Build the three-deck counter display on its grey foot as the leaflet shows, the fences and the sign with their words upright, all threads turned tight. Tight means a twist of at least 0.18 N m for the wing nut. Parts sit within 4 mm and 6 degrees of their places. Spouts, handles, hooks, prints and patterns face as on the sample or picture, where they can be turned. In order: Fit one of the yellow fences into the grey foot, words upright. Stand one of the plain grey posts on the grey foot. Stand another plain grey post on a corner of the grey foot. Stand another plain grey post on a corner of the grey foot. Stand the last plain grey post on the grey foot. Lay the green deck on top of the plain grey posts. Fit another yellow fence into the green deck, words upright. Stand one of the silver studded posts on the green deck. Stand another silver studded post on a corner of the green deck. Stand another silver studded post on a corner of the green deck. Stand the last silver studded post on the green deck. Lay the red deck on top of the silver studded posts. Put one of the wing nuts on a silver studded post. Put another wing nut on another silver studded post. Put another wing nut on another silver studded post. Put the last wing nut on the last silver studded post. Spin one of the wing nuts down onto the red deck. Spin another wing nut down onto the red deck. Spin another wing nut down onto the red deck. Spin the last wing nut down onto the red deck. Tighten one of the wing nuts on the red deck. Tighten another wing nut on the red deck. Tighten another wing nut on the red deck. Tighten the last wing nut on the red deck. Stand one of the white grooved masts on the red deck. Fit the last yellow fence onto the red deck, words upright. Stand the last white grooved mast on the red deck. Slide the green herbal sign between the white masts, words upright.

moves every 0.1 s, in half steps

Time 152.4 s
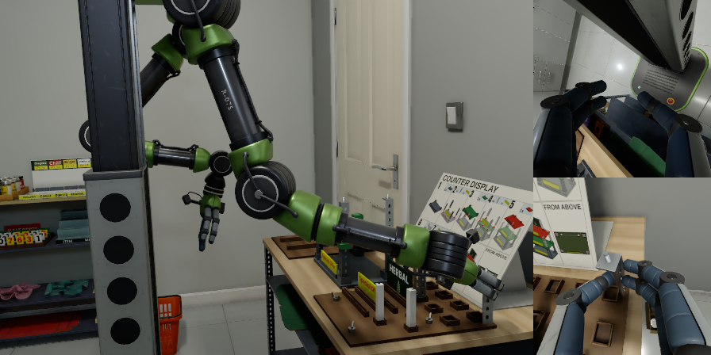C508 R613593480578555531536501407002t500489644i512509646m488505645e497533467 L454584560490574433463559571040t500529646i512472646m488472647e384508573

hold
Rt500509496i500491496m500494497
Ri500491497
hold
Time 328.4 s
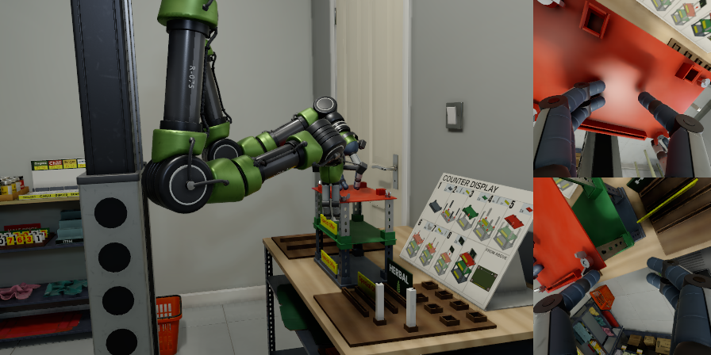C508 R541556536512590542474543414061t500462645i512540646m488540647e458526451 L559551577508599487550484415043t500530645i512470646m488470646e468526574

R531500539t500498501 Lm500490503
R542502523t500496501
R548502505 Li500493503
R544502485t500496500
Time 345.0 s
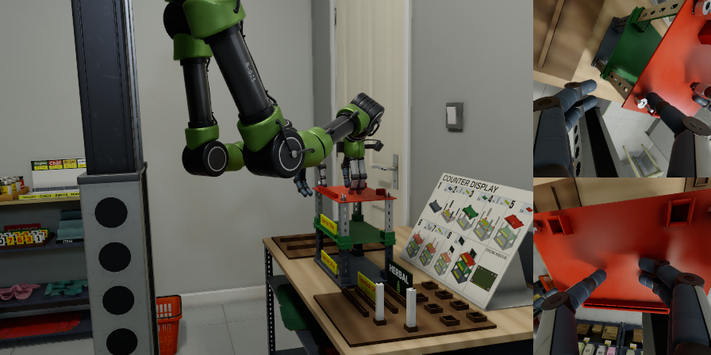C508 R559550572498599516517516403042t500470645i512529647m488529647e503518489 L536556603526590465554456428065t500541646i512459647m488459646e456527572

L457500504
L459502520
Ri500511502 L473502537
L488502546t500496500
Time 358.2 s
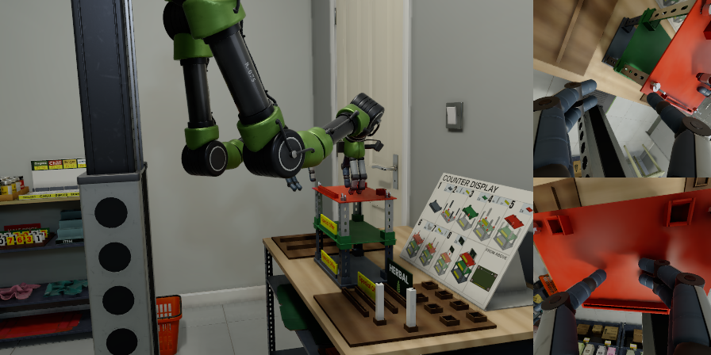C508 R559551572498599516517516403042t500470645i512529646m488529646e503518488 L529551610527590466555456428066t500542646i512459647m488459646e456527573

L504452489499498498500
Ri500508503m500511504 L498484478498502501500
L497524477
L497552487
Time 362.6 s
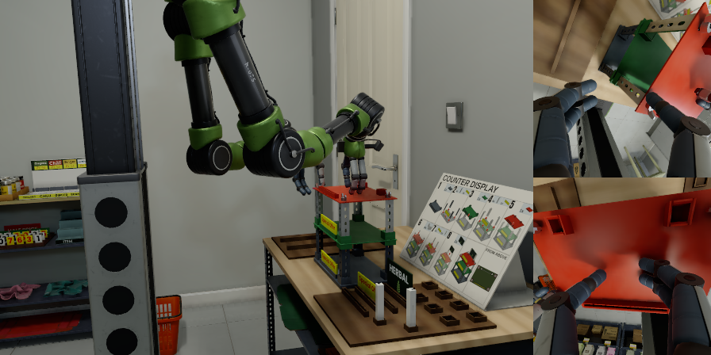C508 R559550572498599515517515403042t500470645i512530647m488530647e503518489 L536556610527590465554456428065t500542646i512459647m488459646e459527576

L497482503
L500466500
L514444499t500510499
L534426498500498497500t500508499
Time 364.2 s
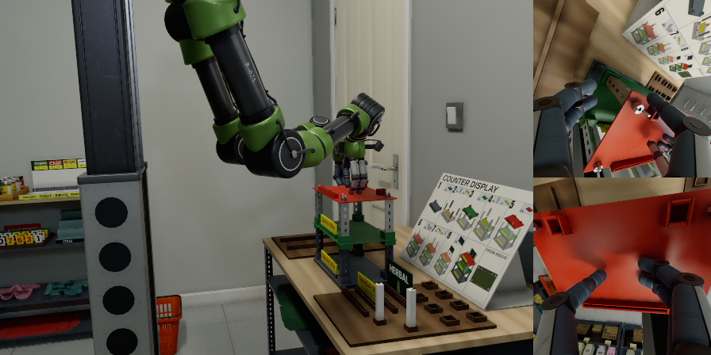C508 R559551572498599516517516403041t500470645i512529646m488529646e503518488 L570555610526590465554456428066t500542646i512459647m488459646e479521589

hold
Ri500507502
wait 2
L497500500
hold
Rm500512503
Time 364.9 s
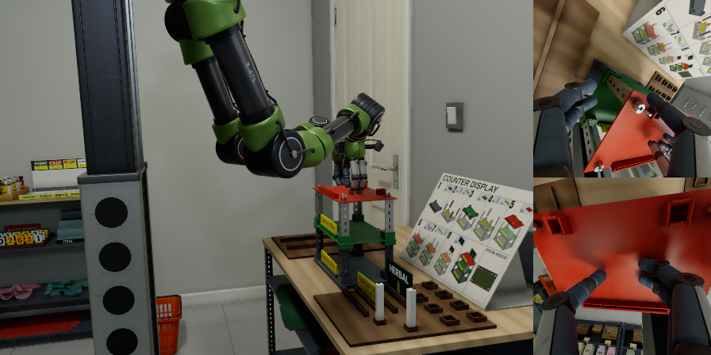C508 R559551572498599516517516403042t500470645i512529646m488529646e503518489 L569555610526590465554456428066t500542646i512459647m488459646e478522589

hold
hold
Ri500507502 L490502488
L477504478502500499500
L464504475
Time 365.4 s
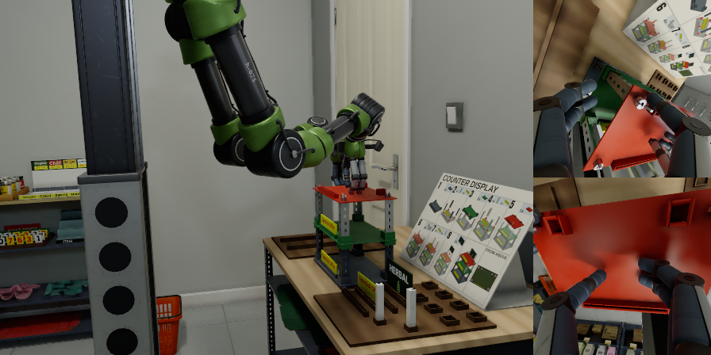C508 R559551572498599516517516403042t500470645i512529646m488529646e503518489 L567556608527590465554456428066t500542646i512459647m488459646e477522588

Rm500512503 L457502485
L456502502
L459502520
L475502536
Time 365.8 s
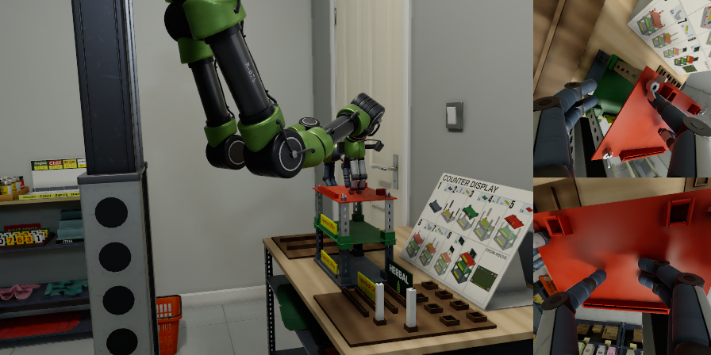C508 R559551572498599516517516403042t500470645i512529646m488529646e503518489 L560556609527590465554456428067t500544646i512459647m488459646e472524585

Rm500513503 L490500544t500497500
L511500545
L527500537
L542500523t500497499
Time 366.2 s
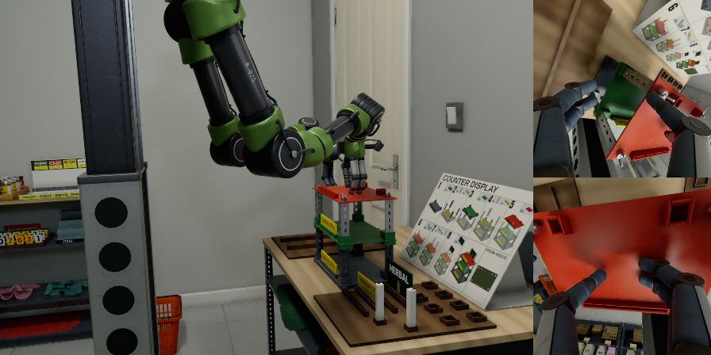C508 R559551572498599516517516403042t500470645i512529646m488529646e503518489 L561556615527590465554456428065t500541646i512459647m488459646e474523589

L548500505
L543500483
L535500467
Ri500507503 L518500455t500503501
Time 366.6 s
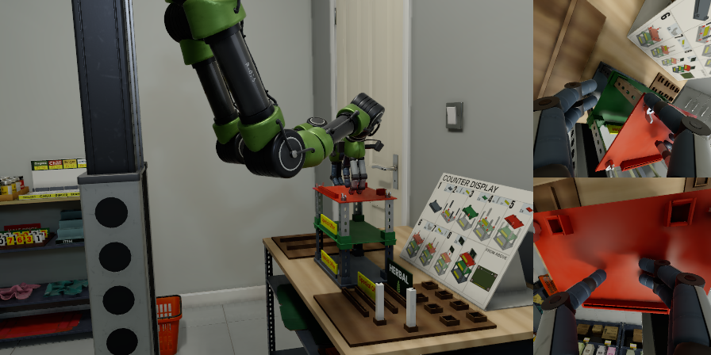C508 R559551572498599516517516403042t500470645i512530646m488530646e503518489 L568556614527590465554456428061t500537645i512459647m488459646e479521591

L501500450t500504501
L480500457t500505501
L465500466
L455500485t500504500
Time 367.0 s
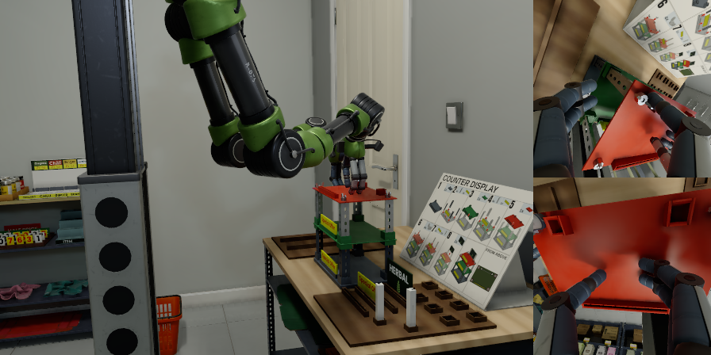C508 R559550572498599516517516403042t500470645i512529647m488529646e503518489 L565556607527590466554456428066t500542646i512459647m488459646e475523586

L454500504
L462500523
L473500537
L492500545t500497500
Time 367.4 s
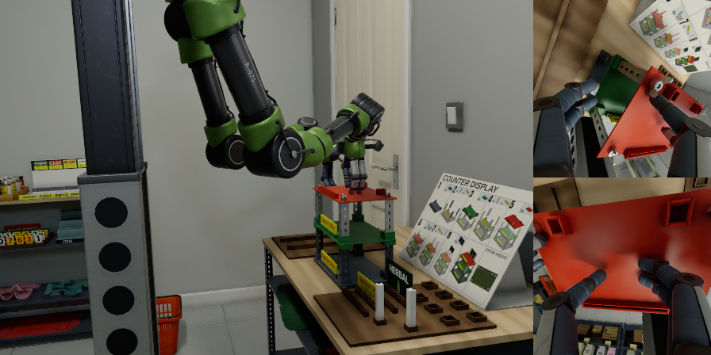C508 R559550572498599516517516403041t500470645i512529647m488529646e503518488 L559556611527590465554456428069t500546645i512459647m488459646e472524585

L511500545t500496500
L529500536t500495500
L542500523
L548500502t500497500
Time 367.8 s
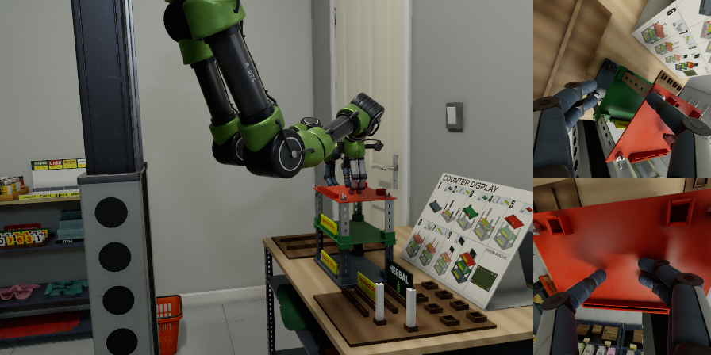C508 R559550572498599516517516403042t500470645i512529647m488529647e503518488 L564556617527590465554456428064t500540645i512459647m488459646e476522590

Rm500513503 L545502482
Ri500507502 L534500465
L518500455t500502500
L497500451t500503500
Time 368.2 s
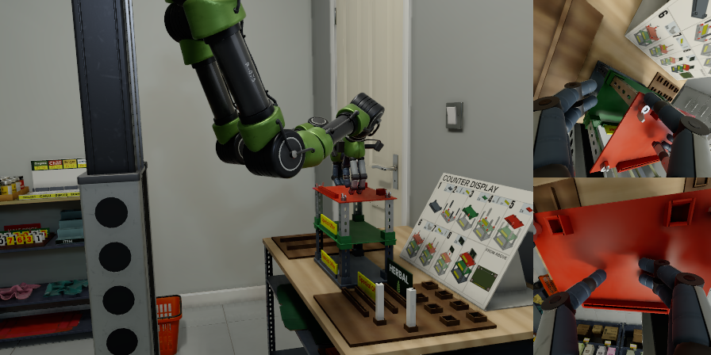C508 R559550572498599516517516403042t500470645i512530647m488529647e503518489 L569556612527590465554456428062t500538645i512459647m488459646e478521590

L480500457t500504500
L465500469t500505500
L455502485
L454500506
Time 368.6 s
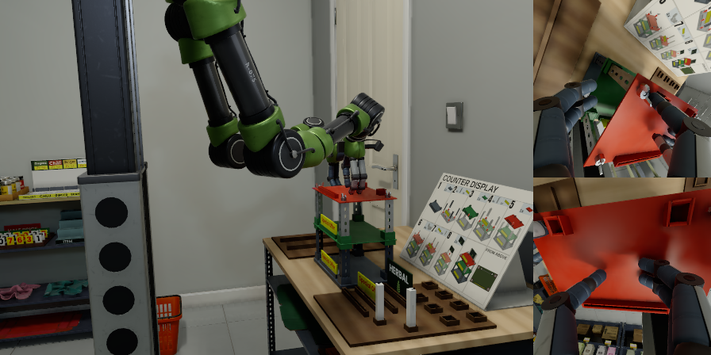C508 R559550572498599516517516403042t500470645i512529647m488529647e503518489 L563556607527590465554456428068t500544645i512459647m488459646e473524585

R496528495 L460500524
L476500537
Ri500507502 L492500545t500497500
L514500543
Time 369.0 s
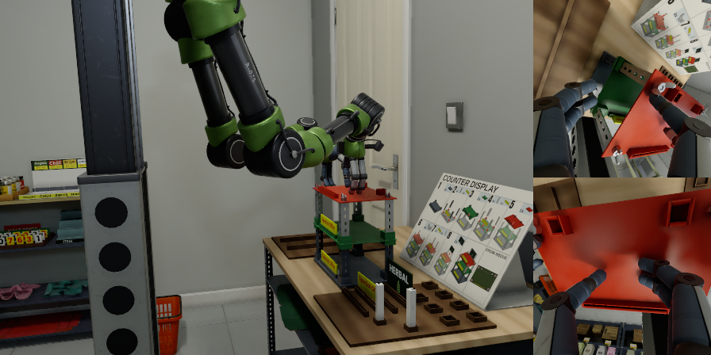C508 R559550572498599516517516403042t500470645i512529647m488529647e503518489 L559556613527590465554456428069t500545645i512459647m488459646e472524586

L529500536t500496501
L543500519t500496500
L548500502
Rm500512503 L543500480t500499500
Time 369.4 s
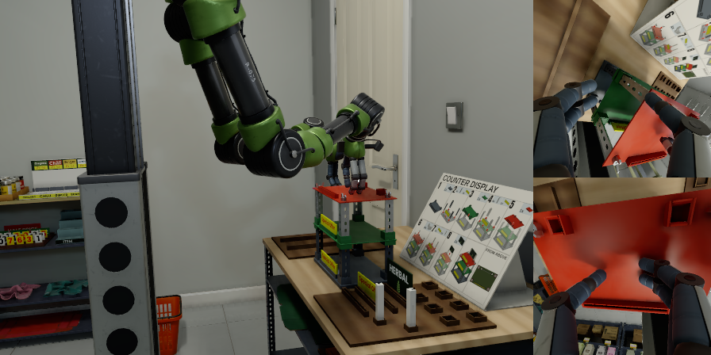C508 R559550572498599516517516403042t500470645i512530647m488530647e503518489 L566556616527590465554456428063t500539645i512459647m488459646e477521591

Ri500506502 L532500464
L514500453t500502500
L497500451t500504500
L477500459
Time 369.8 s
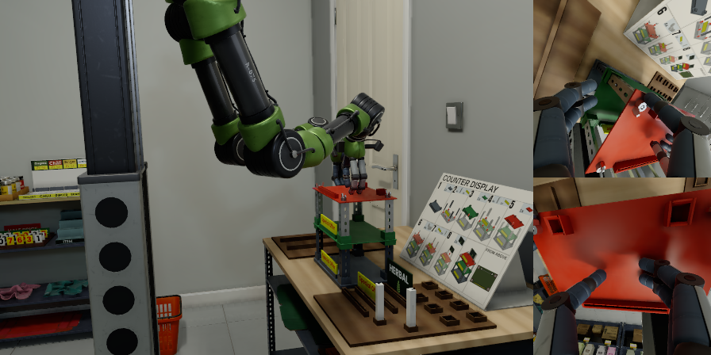C508 R559550572498599516517516403042t500470645i512530647m488530647e503518489 L568556610527590465554456428063t500539645i512459647m488459646e477522589

L463500470t500505500
Ri500505502 L454500488
Rm500511503 L453500505
L462500526
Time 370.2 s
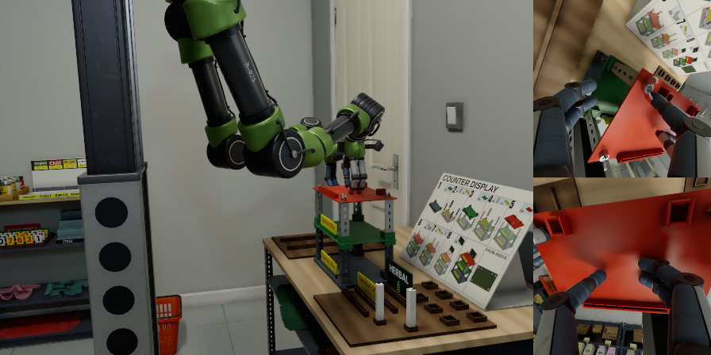C508 R559550572498599516517516403042t500470645i512529647m488529647e503518489 L561556608527590465554456428069t500545645i512459647m488459646e472524585

L475500539
L496500547t500497501
L515500544
L532500533t500495500
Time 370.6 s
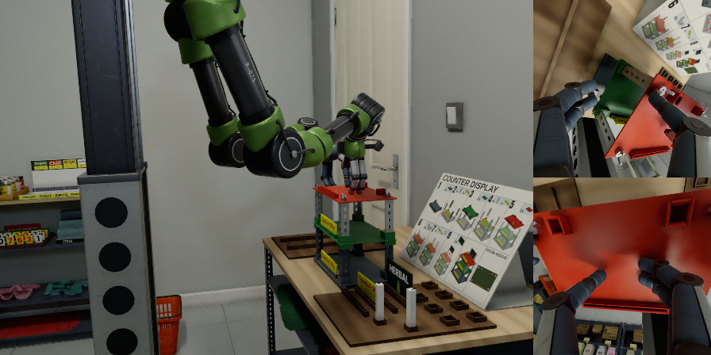C508 R559550572498599516517516403041t500470645i512529647m488529647e503518488 L561556615527590465554456428068t500544646i512459647m488459646e473523588

L543500519
L547500498t500497500
L542500479t500499500
L528500465t500501500
